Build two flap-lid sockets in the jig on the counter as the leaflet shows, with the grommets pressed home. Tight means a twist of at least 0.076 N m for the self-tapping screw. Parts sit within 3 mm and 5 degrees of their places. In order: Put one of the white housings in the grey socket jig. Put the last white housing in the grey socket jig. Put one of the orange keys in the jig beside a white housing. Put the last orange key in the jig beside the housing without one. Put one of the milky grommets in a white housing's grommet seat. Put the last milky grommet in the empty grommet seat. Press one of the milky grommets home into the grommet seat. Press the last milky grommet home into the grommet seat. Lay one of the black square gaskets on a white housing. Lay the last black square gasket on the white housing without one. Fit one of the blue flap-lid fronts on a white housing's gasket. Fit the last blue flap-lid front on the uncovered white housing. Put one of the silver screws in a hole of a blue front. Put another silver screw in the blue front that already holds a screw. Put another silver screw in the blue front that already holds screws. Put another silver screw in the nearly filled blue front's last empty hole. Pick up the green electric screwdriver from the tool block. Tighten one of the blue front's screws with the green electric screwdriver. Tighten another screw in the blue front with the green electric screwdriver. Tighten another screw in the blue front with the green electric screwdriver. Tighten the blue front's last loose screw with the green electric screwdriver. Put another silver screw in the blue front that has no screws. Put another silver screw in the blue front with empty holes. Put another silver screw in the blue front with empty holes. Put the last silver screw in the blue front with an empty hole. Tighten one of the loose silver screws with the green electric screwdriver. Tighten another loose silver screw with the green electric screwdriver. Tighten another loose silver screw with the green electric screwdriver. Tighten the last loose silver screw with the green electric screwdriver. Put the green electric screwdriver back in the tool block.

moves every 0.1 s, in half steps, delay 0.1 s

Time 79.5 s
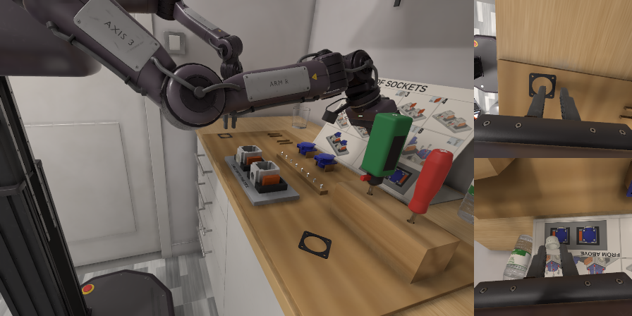C524 R595549384558581493479523595021e483518346 L497571479500600500592500538023e435463499

R452474504467444496500
R439490491466444495500
R422506480465442493500
R412516473462440491500e451536430
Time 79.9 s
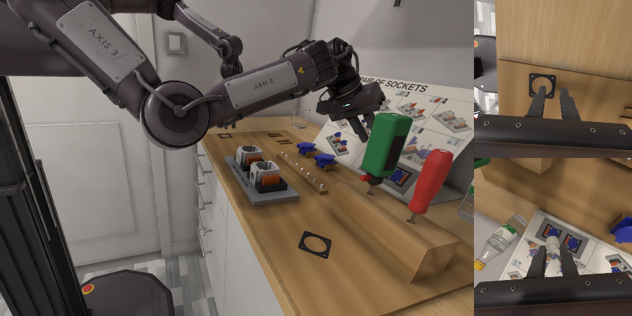C524 R583545385563578499443547568021e478524337 L497571479500600500592500538023e435463499

R408520472459438491500e449524420
R406522470456438491500e451512416
R408522469457440489500
R409522470456442488500
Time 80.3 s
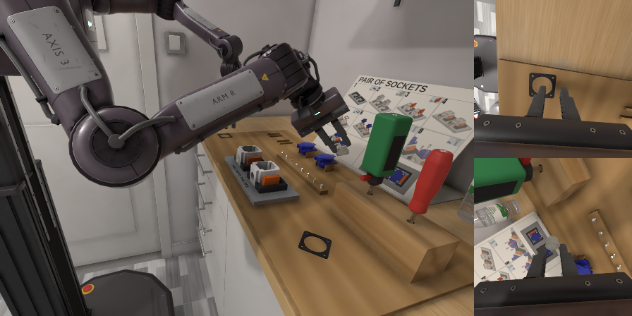C524 R562549379568573505427567517021e465530319 L497571479500600500592500538023e435463499

R408520472455442487500
R406520470453442485500
R405522472453442482500
R406522473453444482500
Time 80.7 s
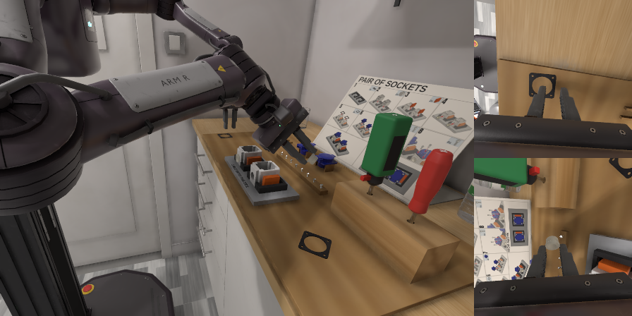C524 R542554373572568511441570460021e458518293 L497571479500600500592500538023e435463499

R412520476456450482500
R418518476459454482500
R425514477460456484500
R430514480462460482500
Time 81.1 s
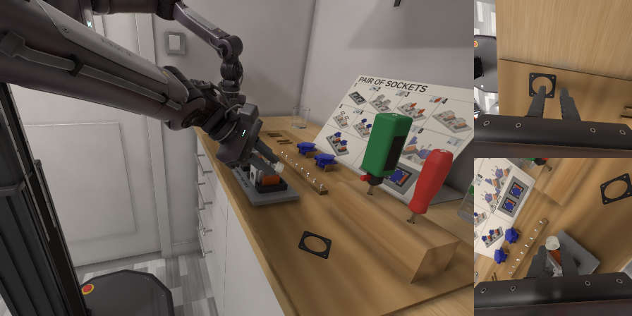C524 R523558367575564518472555421021e458493277 L497571479500600500592500538023e435463499

R432516484462462479500
R441522498459462477500
R454530516456462477500
R467538537457462478500
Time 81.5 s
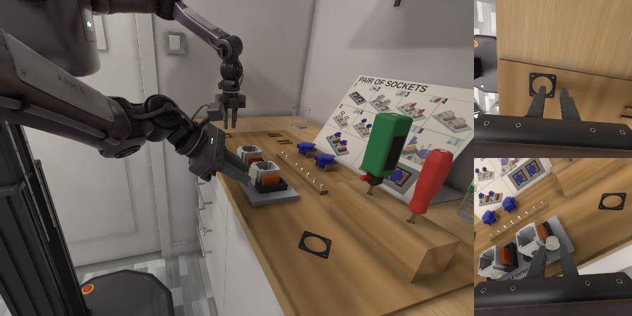C524 R509563365578559522505529404021e455494276 L497570479500600500592500538023e435463499

R478542554459462479500
R491532547470474485500
R500514525486488492500
R502504510496494496500
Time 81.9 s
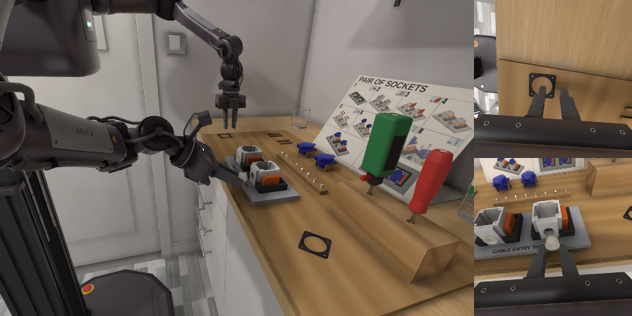C524 R506571375580555525529502404021e452511283 L497571479500600500592500538023e435463499

R500500503
hold
hold
hold
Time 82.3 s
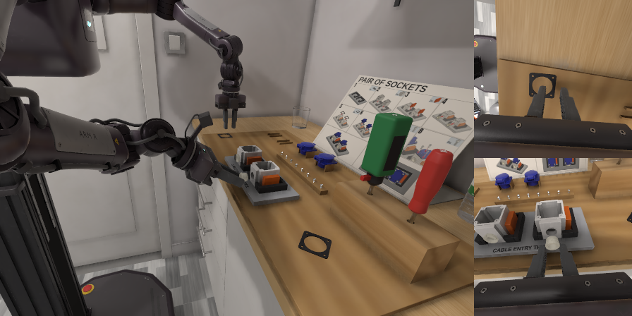C524 R507571375580554526531500405021e452511284 L497571479500600500592500538023e435463499

hold
hold
R499498501
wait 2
R504500504
R513500507499502499500
R513500507
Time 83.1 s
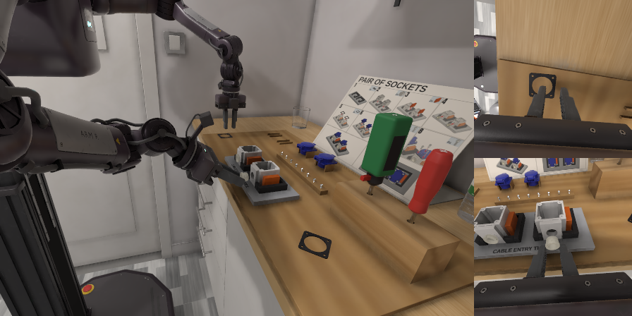C524 R507571376580554526531500405021e453512284 L497571479500600500592500538023e435463499

R509500506
R507498504
R506498503
R507498501
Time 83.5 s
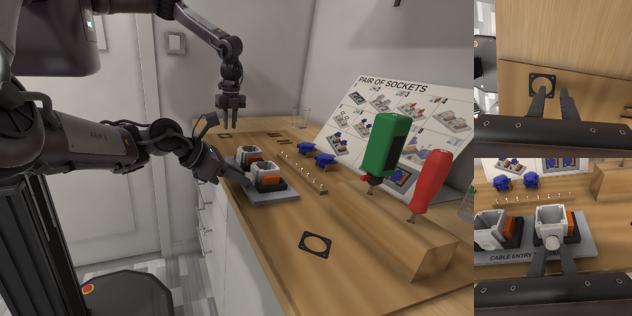C524 R510571377580554525530500405021e453513286 L497571479500600500592500538023e435463499

R510498504
R513498504
R513498504
hold
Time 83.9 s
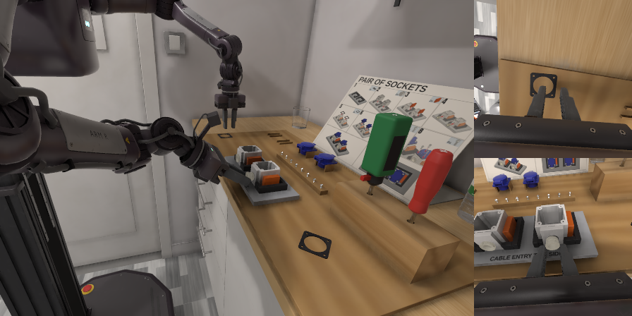C524 R510571377580555525530500405021e454513286 L496570479500600500592500538023e435463499

R513498504
hold
hold
R501498501
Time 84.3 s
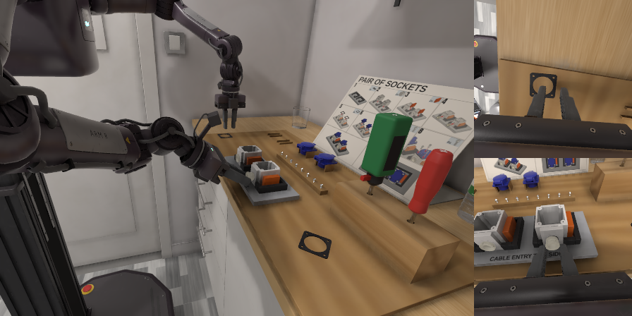C524 R511571377580555525530500405021e454512286 L496570479500600500592500538023e435463499

R490498496
R479500493
R472498492
R479496493
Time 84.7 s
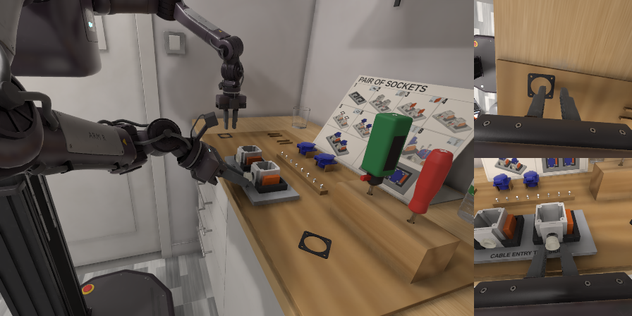C524 R509571376580554525530500405021e453513285 L497571480500600500592500538023e435463499

hold
R497500500
hold
hold
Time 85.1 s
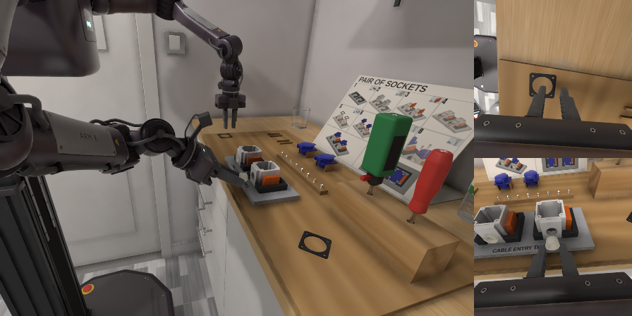C524 R507571376580554525530500405021e452513285 L497570479500600500592500538023e435463499

hold
R504498504501502496500
R511498505503502494500
R514496505e513500507
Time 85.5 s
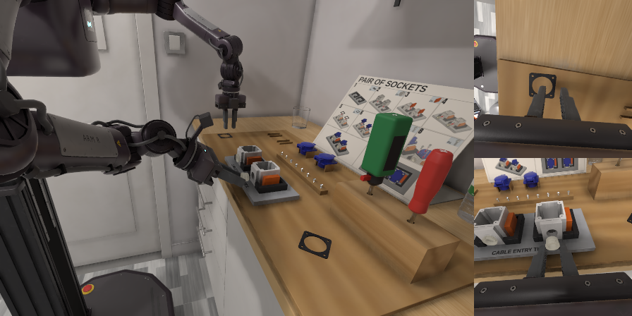C524 R508571376581552525529500404021e452514286 L497571479500600500592500538023e435463499

R513498504
R510498504
R506498503
R506498503
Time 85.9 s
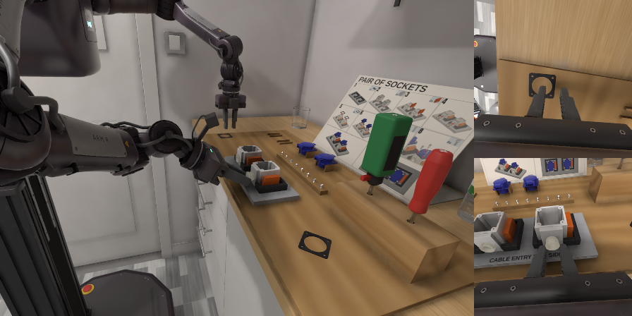C524 R511571377582552525529500404021e454514286 L497571479500600500592500538023e435463499

R507498504
R506498503
R503500503
hold
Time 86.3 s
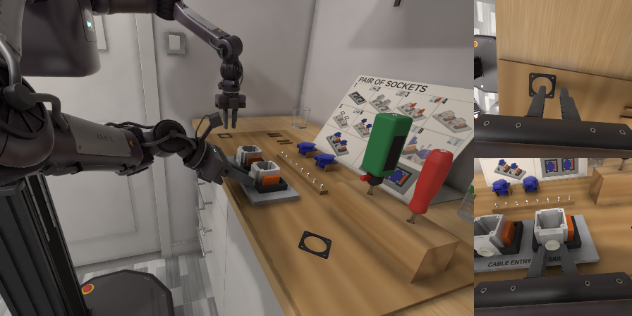C524 R513571378582552525529500404021e454514287 L497571479500600500592500538023e435463499

hold
R499498501500500500510
R499498501500500500507
hold
hold
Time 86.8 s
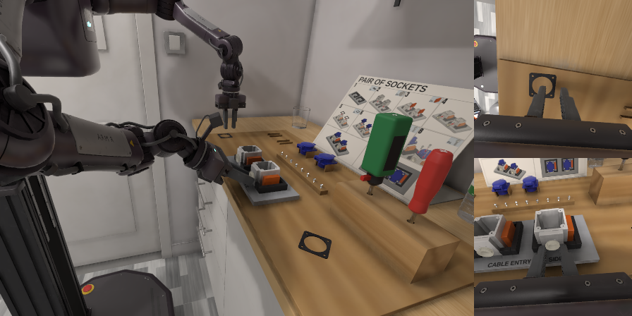C524 R513571378582552525529500404021e454514287 L497571479500600500592500538023e435463499

hold
hold
hold
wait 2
R483490495 L503496480500502500540
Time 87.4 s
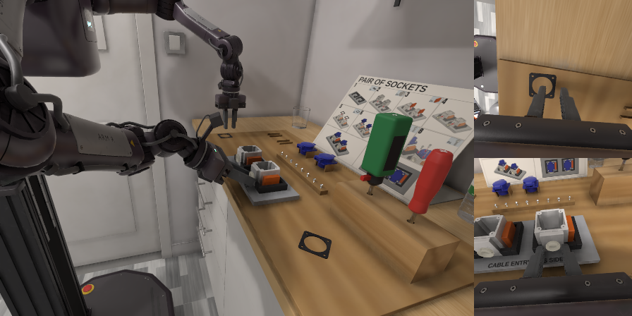C524 R513571378582552525529500404028e455514287 L497571479500600500592500538023e435463499

R467480488501502501540 L506492456500502500540
R463478475507506510540 L513486426500502500540
R468482464514514520540 L518482404500502500540
R484490462517520525540 L521482404500502500540
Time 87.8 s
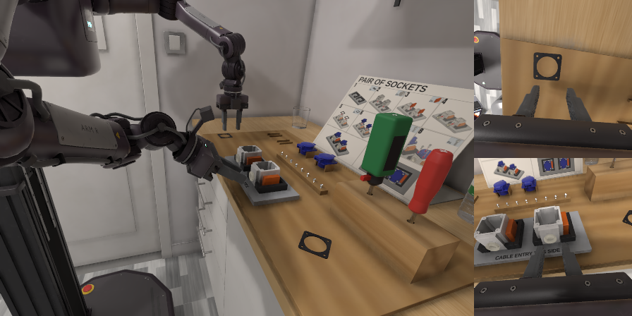C524 R507567374580555524525506403028e453511284 L499569467500600500593500537051e438463495

R495498468519520529540 L519486415500502500532
R498500470519520529540 L514488425500502500500e533496451
R494498475516522529533 L513488429500502500500
R488494478515522528500 L512486433500502500500
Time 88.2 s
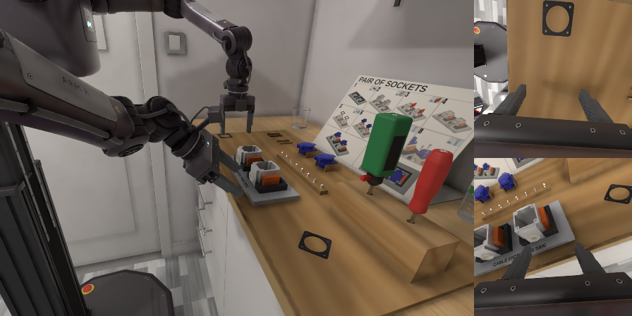C524 R506567366570568521507523403078e455495276 L504566448500600500594500535091e446463485

R486494478515522525500 L510486435500502500500
R483492480513524527500 L513486432499504499500
R477488483513524527500 L513488429
R476484482512526528500 L514488428500502500500
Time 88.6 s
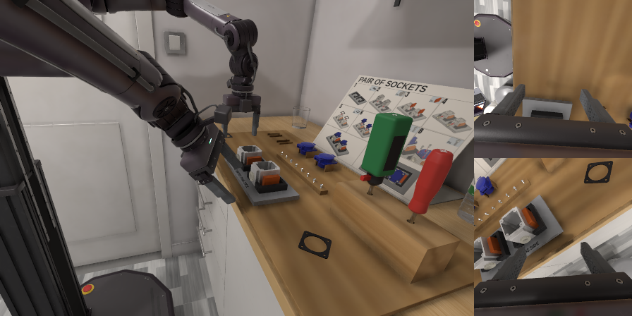C524 R503565362559579518484533407090e457481274 L507563432500600500594500533090e452463475

R473484485510528530500 L514486425
R471482483510532530500 L514484422500502500500
R472480486508534530500 L513484423e516498426
R477482492505534527500 L509488445500502497500
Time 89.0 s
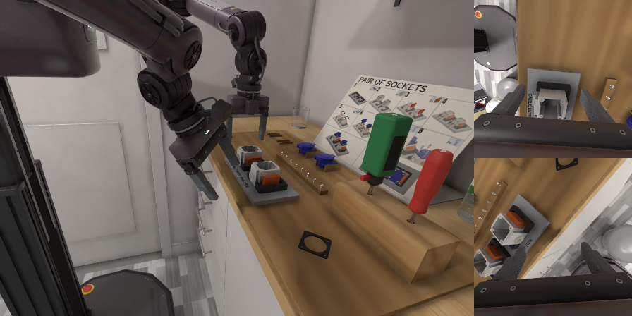C524 R498561358544589513457534417090e459480274 L511560415499600500595501532090e456464461

R482486499505532524500 L505492466
R485488504503528523500e530536529 L502496477500502500500
R487490507502524521500e539504526 L500496486
R492494509502520516500e539480523
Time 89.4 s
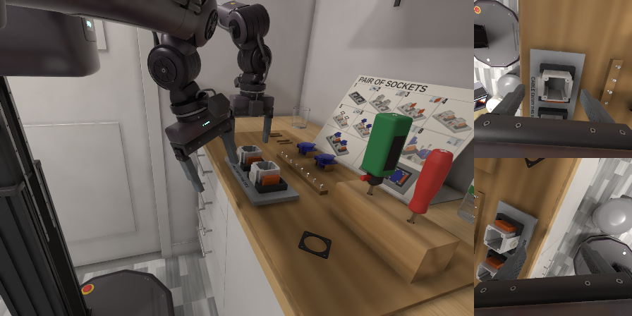C524 R495558357530595508433527430090e464488279 L512559407500600500595500531090e458464452

R494496509500518511500e536472518
R493494507500516511500e530474518
R496494507502516513500e523478514
R496494507502516513500e521478518
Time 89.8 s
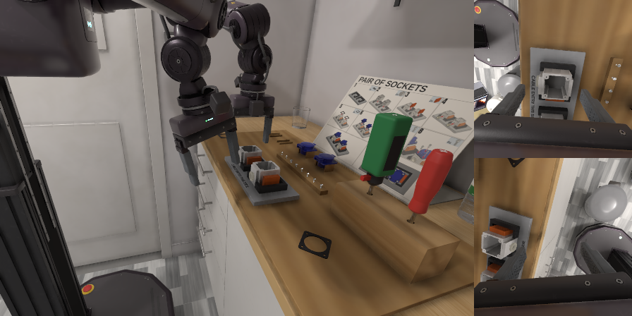C524 R494557358523597505423521439090e471483283 L512559407500600500595500530090e458464451

R497494514500522517500e533476526
R503496523500532523500e542476538
R506496525498534523500e543478542
R506496523496528518500e536482538
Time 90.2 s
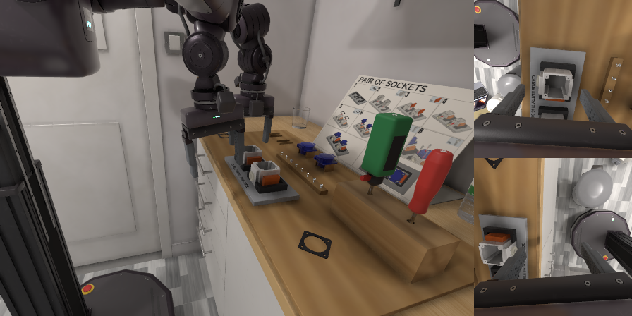C524 R495557361508600502409508458090e478477288 L512558406500600500595500530090e458464451

R503498517499520513500e523488528
R500498508500510506500e512490514
L496498499
hold
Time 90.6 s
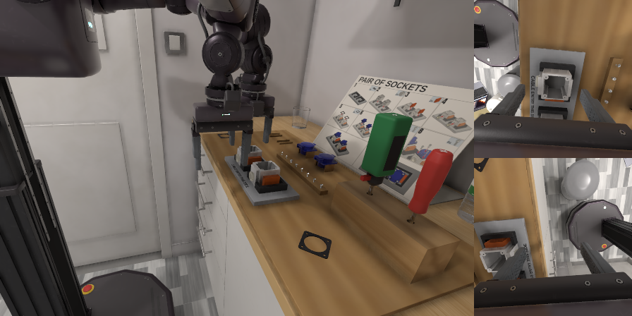C524 R496557364500600500405500470090e484474294 L512559407500600500595500530090e458464451

hold
hold
hold
R497498503 L496498504
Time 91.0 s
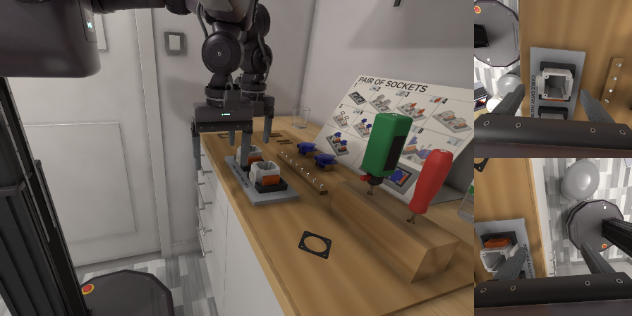C524 R496557364500600500405500470090e484474294 L512559406500600500595500530090e458464451

L494498506
R496500501 L496498504
hold
hold
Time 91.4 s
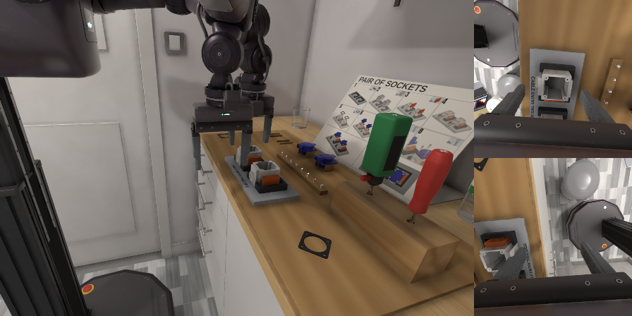C524 R496557364500600500405500470090e484474294 L512559407500600500595500531090e458464451

hold
L497514500
L497528500
L499536501
L499536501
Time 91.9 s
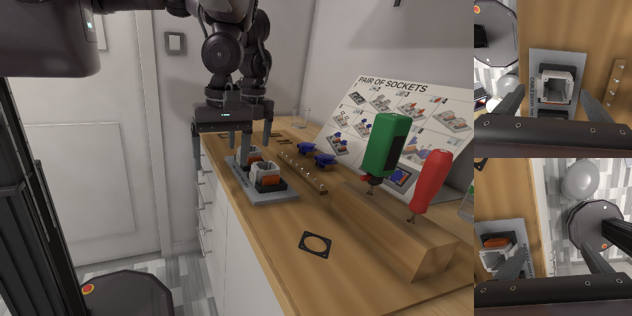C524 R496557364500600500405500470090e484474294 L512562407500600500595500530090e458466450

L497528500
L496518501499500499460
L496510504499500499460
L496504504500500500460
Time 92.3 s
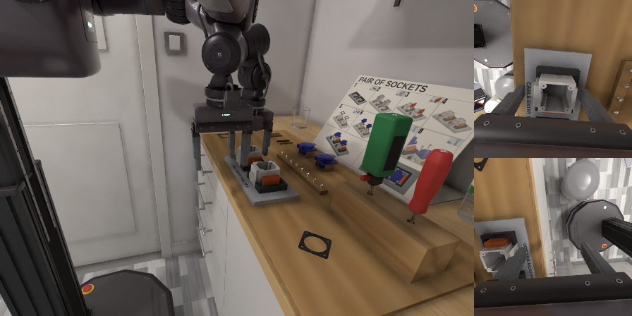C524 R496557364500600500405500470090e484474294 L513569407500600500595500530090e458470449

L496500501
L496500499
L497502500500500500460
L496502501500500500460
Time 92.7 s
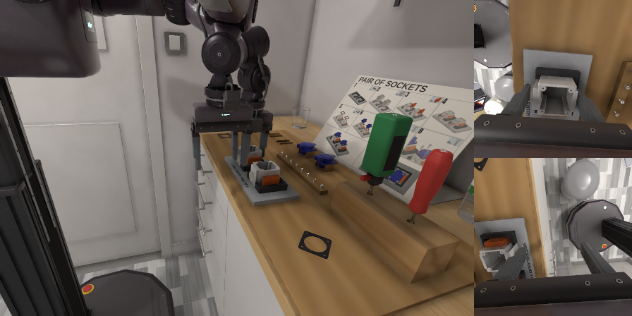C524 R496557364500600500405500470090e484474294 L513569407500600500595500530068e458471449

L496504501500500500460
L496504501500500500460
L496504501500500500460
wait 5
L496504501500500500518
hold
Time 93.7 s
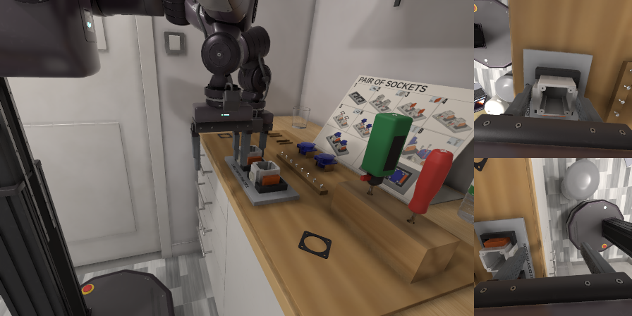C524 R496557364500600500405500470090e484474294 L513569407500600500595500530066e458471449

hold
hold
hold
hold
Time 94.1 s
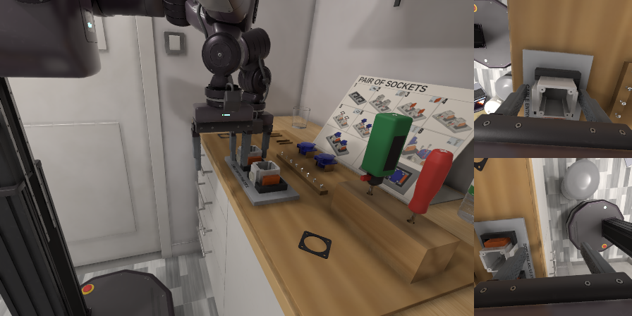C524 R496557364500600500405500470090e484474294 L513570407499600500595501530084e458471449

hold
hold
hold
hold
hold
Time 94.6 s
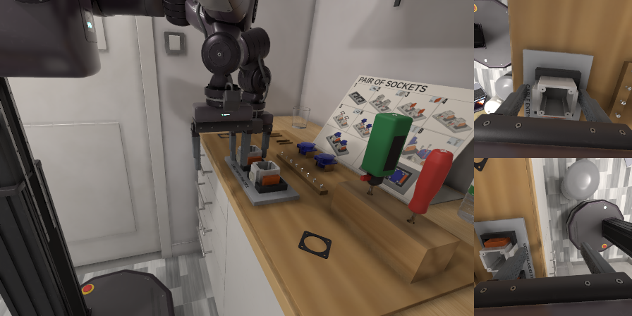C524 R496557364500600500405500470090e484474294 L513570407499600500595501530084e458471449

L496498499
hold
L494498500
hold
hold
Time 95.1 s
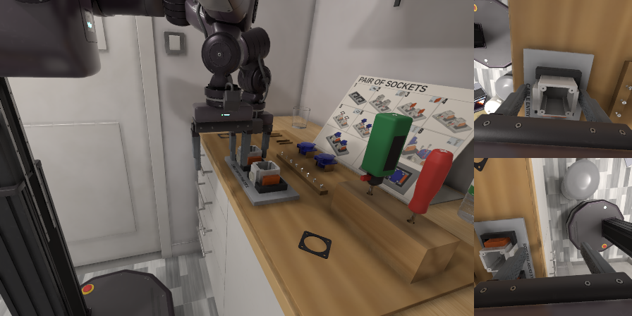C524 R496557364500600500405500470090e484474294 L513570406499600500595501530084e458471449

hold
L497480503
L497460503
L494444506
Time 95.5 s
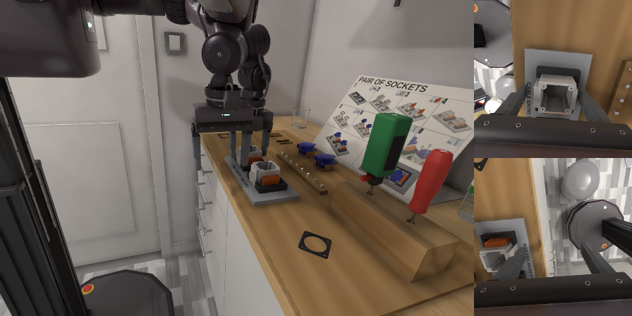C524 R496557364500600500405500470090e484474294 L513567407500600500595500530084e458470449

R499496504 L492438514500500500460e496458518
R510494510 L488458538500498500460
R527492521e519484524 L483484564500498500460
R550492537e532470545 L479506588500498500500e496498533
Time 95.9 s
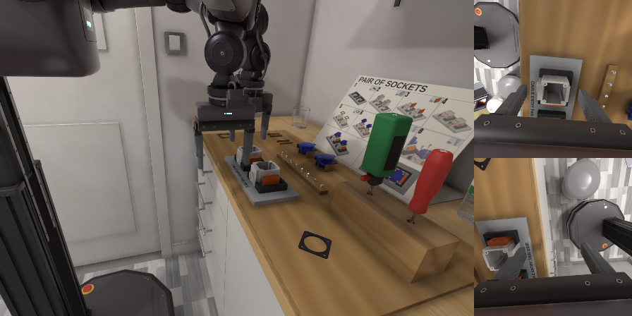C524 R498556365500600500405500470090e485474295 L511557412500600500595500531084e457462455

R570494551e539460563 L475518604500496500460e477500581
R579504554e538456573 L472522609499496499460
R576510551e532460576 L470522608499498499473
R557512536e522478558 L472520604500498500500
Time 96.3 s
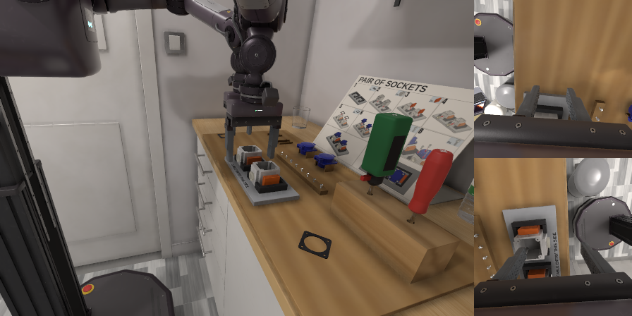C524 R514557376500600500405500470090e492465308 L507561435500600500594500533044e452461473

R534510519 L472520604500496500500
R513506507 L472520604
R500500503 L472520604500498500500
L473520605500496500500e465504544
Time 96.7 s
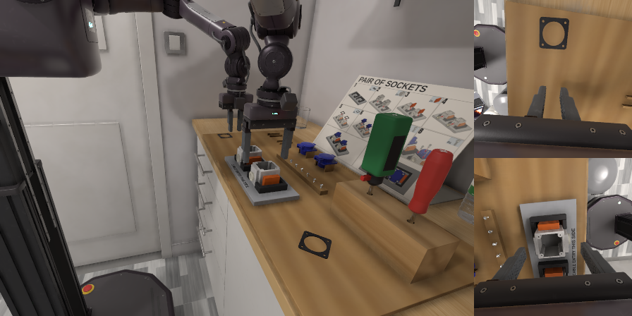C524 R521559380500600500405500470090e495463316 L501566459500600500594500535023e443462489

L476520599500496500500e471500533
L481516577e480504520
L487508548e487506513
L493502521e496506504
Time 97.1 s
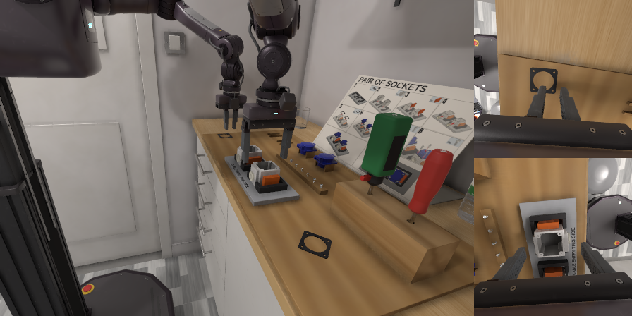C524 R521559381500600500405500470090e495463316 L497570478500600499593500537023e436463498

hold
hold
hold
L497498500
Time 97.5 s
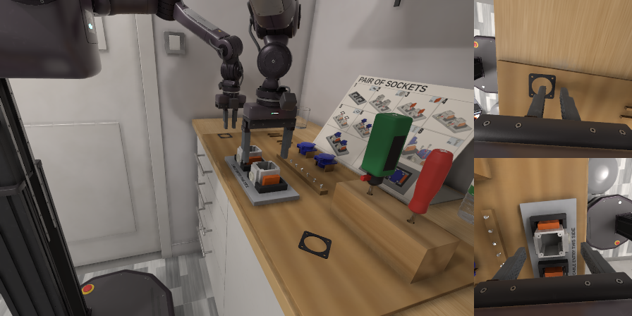C524 R521559380500600500405500470090e495463316 L497571479500600499593500537023e435463499

hold
hold
R497498497
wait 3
R497514500
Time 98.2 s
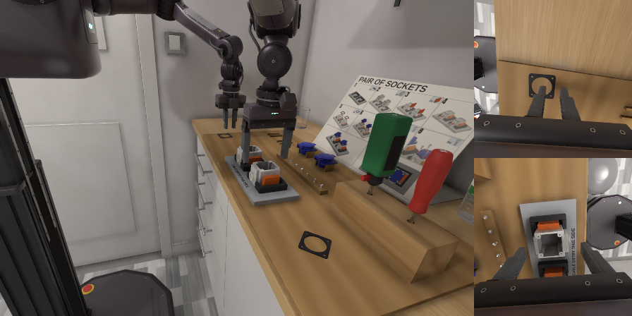C524 R521559380500600500405500470090e495463315 L497571480500600500593500537023e435463499

R497528500
R499536499
R499538499
R497530500
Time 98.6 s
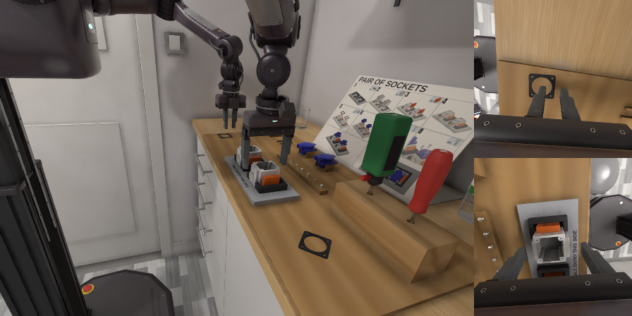C524 R521564380500600500405500470090e496466316 L497571480500600500593500537023e435463499

R496518499500500500460
R496508499500500500460
R496504499500500500460
R499502499
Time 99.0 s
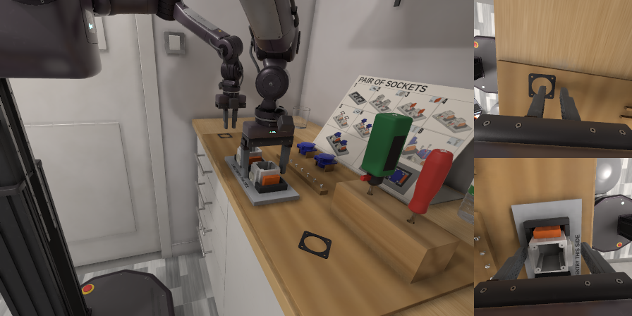C524 R521569380500600500405500470090e496468317 L497571480500600500593500537023e435463499

hold
R497500500500500500460
R497500500500500500460
R497502500500500500460
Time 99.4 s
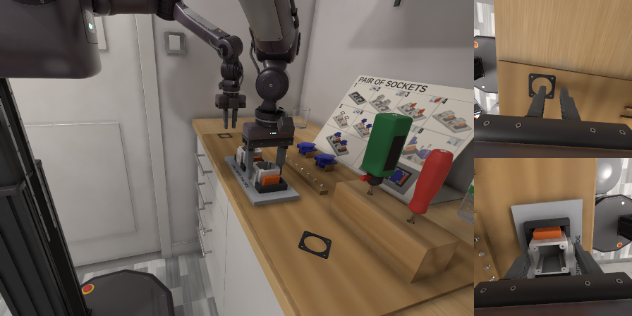C524 R521570380500600500405500470066e496468317 L497571480500600500593500537023e435463499

R497504500500500500460
R497504500500500500460
hold
hold
